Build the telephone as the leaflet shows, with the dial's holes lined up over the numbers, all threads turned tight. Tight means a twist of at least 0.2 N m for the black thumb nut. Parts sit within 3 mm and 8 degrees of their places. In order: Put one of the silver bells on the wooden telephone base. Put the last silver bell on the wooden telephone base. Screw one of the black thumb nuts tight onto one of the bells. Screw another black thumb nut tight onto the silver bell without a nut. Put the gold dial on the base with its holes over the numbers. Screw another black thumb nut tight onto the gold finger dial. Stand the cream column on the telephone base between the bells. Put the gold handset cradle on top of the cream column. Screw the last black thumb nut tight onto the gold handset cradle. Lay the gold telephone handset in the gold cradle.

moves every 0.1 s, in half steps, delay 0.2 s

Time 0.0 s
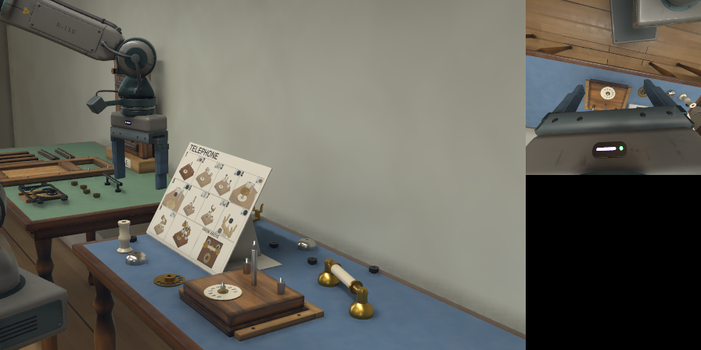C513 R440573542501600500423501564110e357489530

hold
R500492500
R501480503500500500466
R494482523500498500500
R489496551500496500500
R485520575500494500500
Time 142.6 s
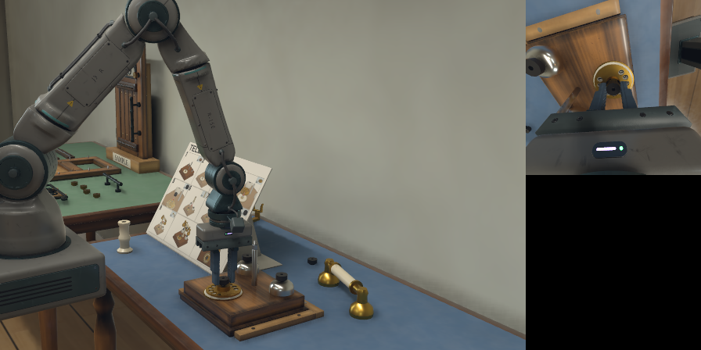C513 R479633570500600500406500466025e445495557

R501500503500618500500
R501500503500618500500
R501500503500618500500
R502500501500618500500
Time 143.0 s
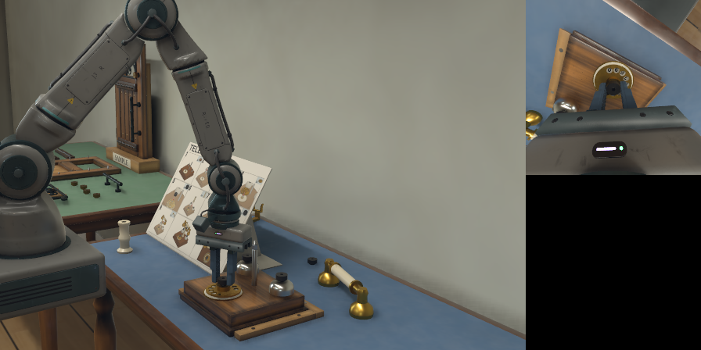C513 R479634570500600501413500550025e443495564

R502500501500618500500e489506547
R502500501500618500500
R502500501500618500500
R502500501500618500500
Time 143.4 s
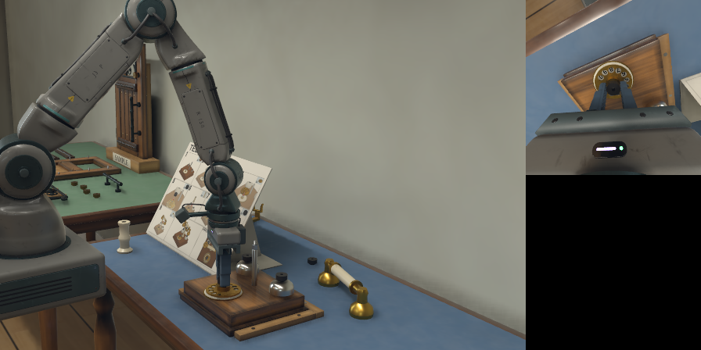C513 R479634570501600501482499598025e441496572

R502500501500618500500
R502500501500618500500
R502500501500618500500
R502500501500618500500
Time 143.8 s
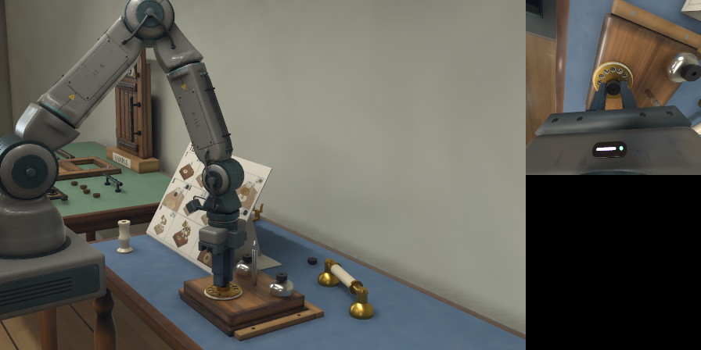C513 R478634570501600501563499578025e439498582

R502500501500618500500
R502500501500618500500
R502500501500618500500e486528555
R502500501500618500500
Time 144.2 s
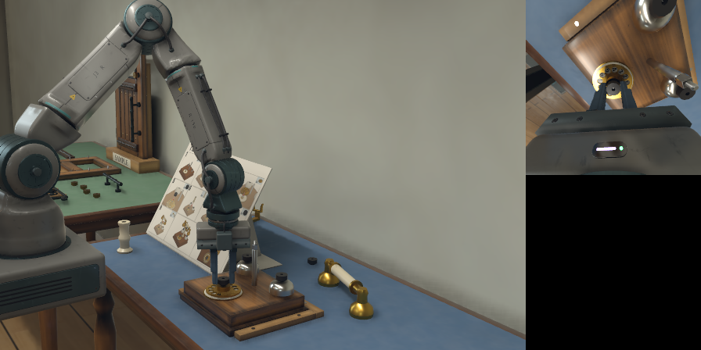C513 R478634570501600500600499502025e436501592

R500500500500618500500
R500500500500618500500
R500500500500618500500
R500500500500614500500e490532539
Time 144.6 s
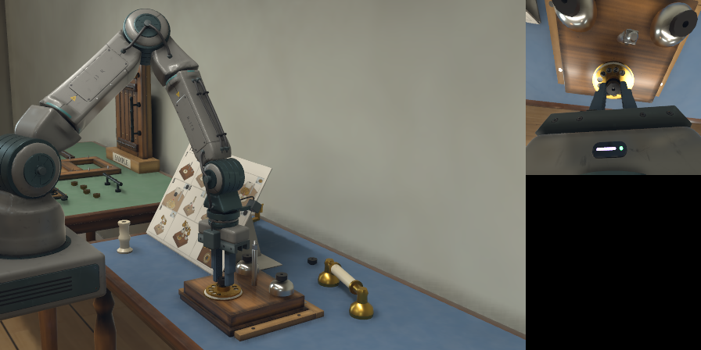C513 R478634570501600500567499425025e434507602

R500500500500592500500
R500500500500562500500
R500500500500532500500
hold
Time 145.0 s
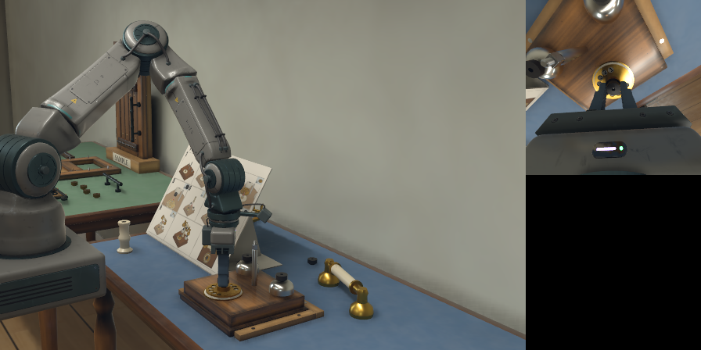C513 R478634570500600499494499400025e431513610

hold
R500500500500500500512
hold
hold
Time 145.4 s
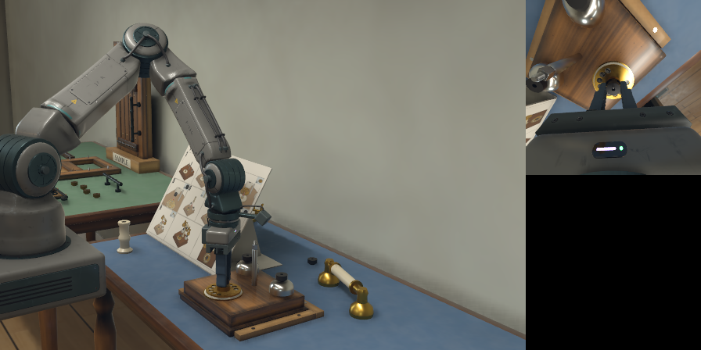C513 R478634570500600499480499402025e431514610

hold
R500500500500494500500
R500500500500470500500
R500500500500442500500
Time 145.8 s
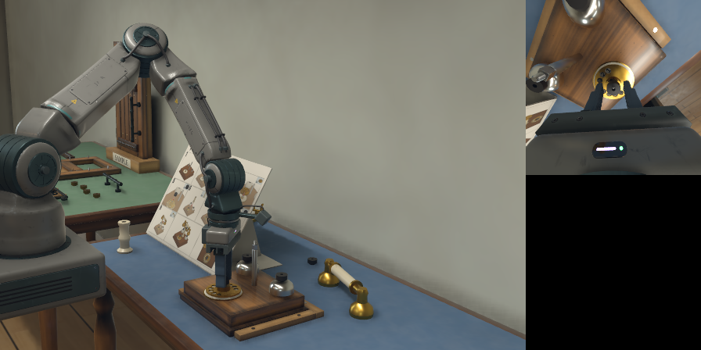C513 R478634570500600499480499402037e431514610

R500500500500412500500
R500500500500392500500e507476471
R501498498500384500500
R501498498500382500500
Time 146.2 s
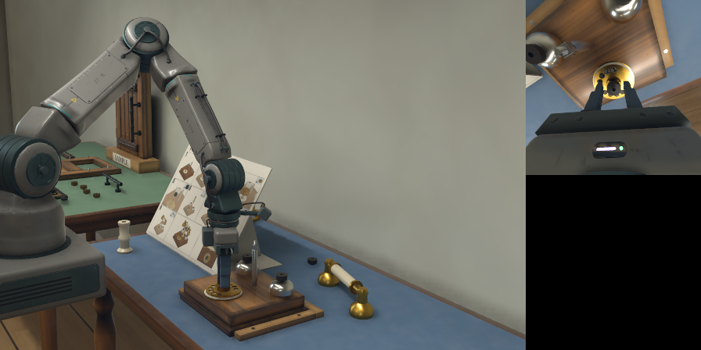C513 R478634570500600499529499404037e432511607

R500498500500382500500
R500500500500382500500
R500500500500382500500
R500500500500380500500
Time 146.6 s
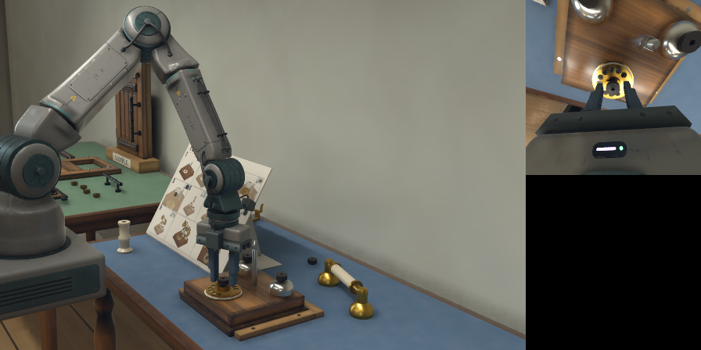C513 R479634570501600500591499459037e434505599

R500500500500380500500
R499500502500382500500
R500500500500382500500
R500500500499382502500
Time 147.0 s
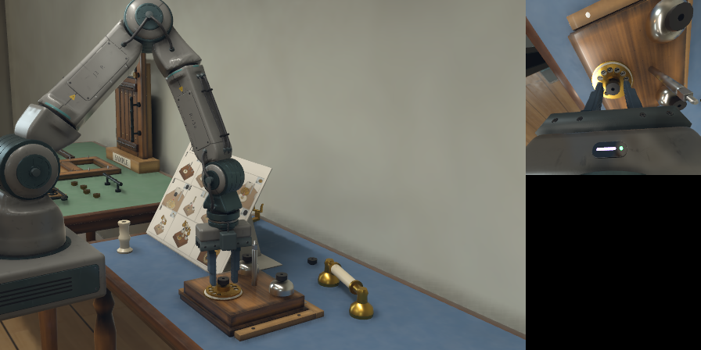C513 R479634570501600501590498544037e437500588

R500500500499382502500e512490464
R500498500500382500500
R500498500500382500500
R500500500500382500500
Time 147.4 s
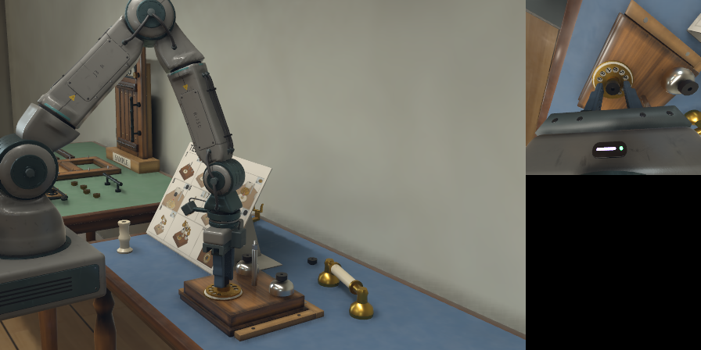C513 R479634570501600501525499597037e440497579

R500500500500382500500
R500500500500382500500
R500500500500384500500
R500500500500384500500
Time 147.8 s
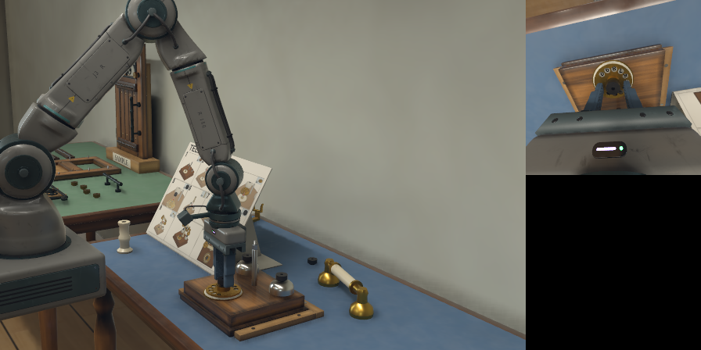C513 R479634570501600501442500582037e442495570

R500500500500382500500
R498500499500382500500
R498500499500382500500e507500471
R500500500500382500500
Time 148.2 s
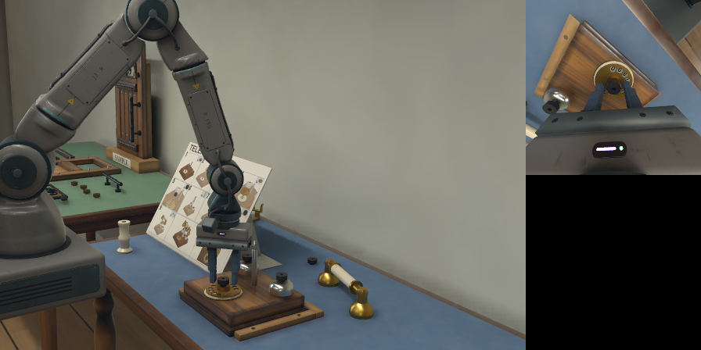C513 R479634570500600501400500509037e444495562

R500500500500382500500
R501500498500384500500
R500500500500384500500
R500500500500386500500
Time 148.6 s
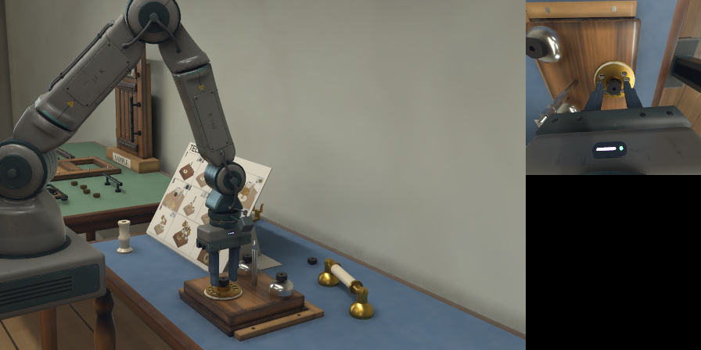C513 R479634570500600500429500430037e446495555

R500500500500410500500
R500500500500440500477
R500500500500470500500
hold
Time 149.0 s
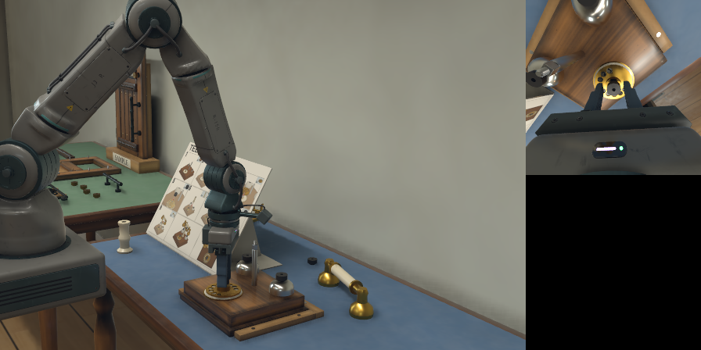C513 R479634570501600500493500400036e447496547

hold
R500500500500504500500
R500500500500528500500
R500500500500558500500
